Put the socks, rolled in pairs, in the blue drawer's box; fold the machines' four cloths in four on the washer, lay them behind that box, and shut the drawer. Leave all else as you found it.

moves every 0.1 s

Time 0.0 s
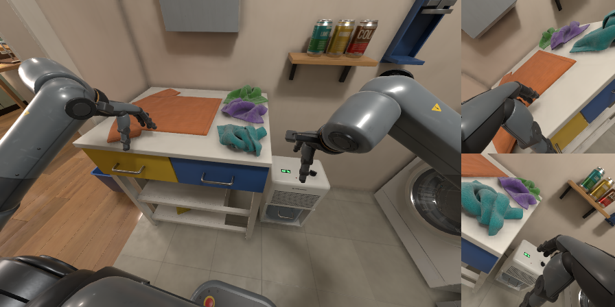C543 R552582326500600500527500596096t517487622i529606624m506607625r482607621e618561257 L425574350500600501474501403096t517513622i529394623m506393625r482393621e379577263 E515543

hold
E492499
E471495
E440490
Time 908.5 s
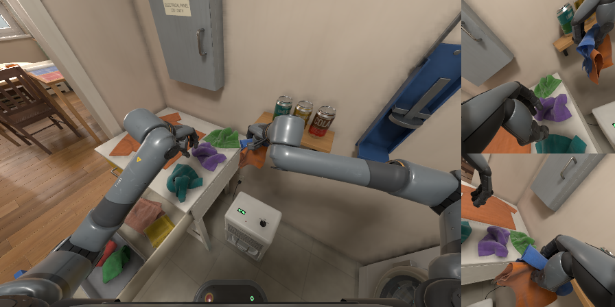C546 R522602356496598517474482595003t517539623i525559624m506559624r487555621e612565277 L461601352503600509470510405031t517477624i526429625m506429625r485429621e409608269 E500546

B500500579
B500500578
B500500575
B500500573
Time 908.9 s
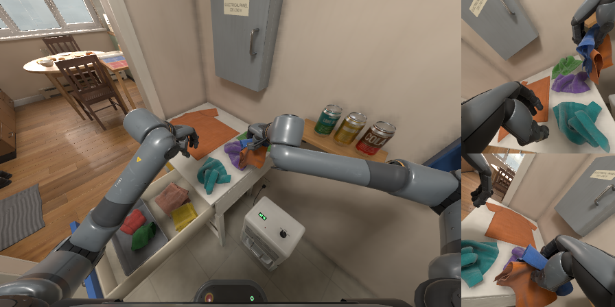C546 R522602357496598517474482595003t518539623i525559624m506559624r487555621e612565278 L461601352503600509470510405031t517477624i526429625m506429625r485429621e409608269 E500546

L501500500 B500500570
B500500567
B500500563
B500500560
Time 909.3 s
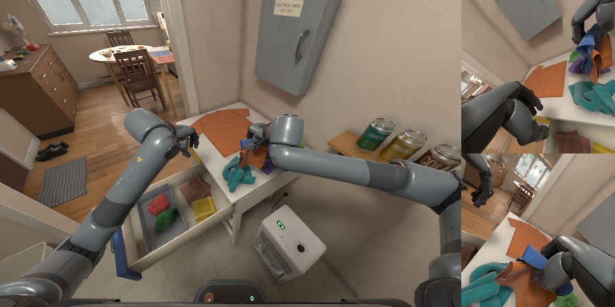C546 R522602357496598517474482595003t518539623i525559624m506559624r487555621e612565278 L462601352503600509470510405031t517477624i526429625m506429625r485429621e409608269 E500546

B500500557
B500500554
B500500550
R501500500 B500500545
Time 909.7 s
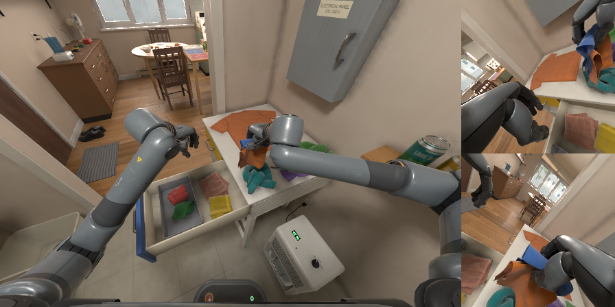C546 R522602357496598518474482595003t518539623i525559624m506559624r487555621e611565279 L462601352503600509470510405031t517477624i526429625m506429625r485429621e409608268 E500546

B500500541
L501499500 B500500537
B500500534
B500500529
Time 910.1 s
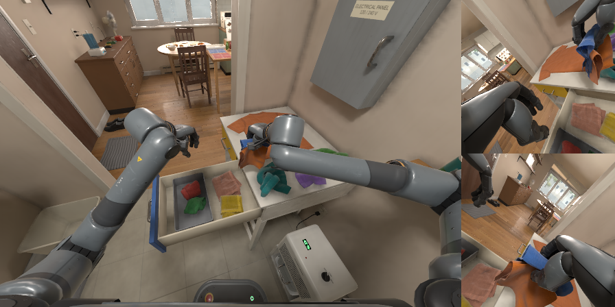C546 R522602357496598518474482595003t518539623i525559624m506559624r487555621e611565280 L462600352503600509470510405031t517477624i526429625m506429625r485429621e409608268 E500546

B500500524
R501499499 B500500520
L501500500 B500500516
L502500500 B500500511
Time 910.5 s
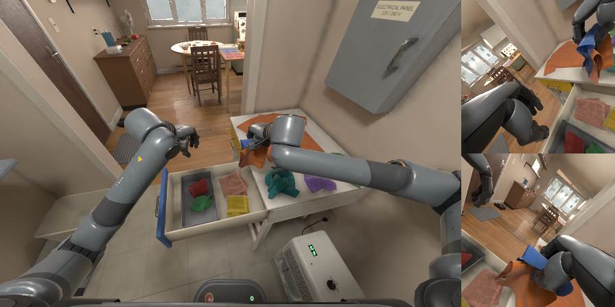C546 R522602356496598518474482595003t518539623i525559624m506559624r487555621e611565280 L462600352503600509470510405031t517477624i526429625m506429625r485429621e408608267 E500546

R501500500 L501500500 B500500506
hold
hold
hold
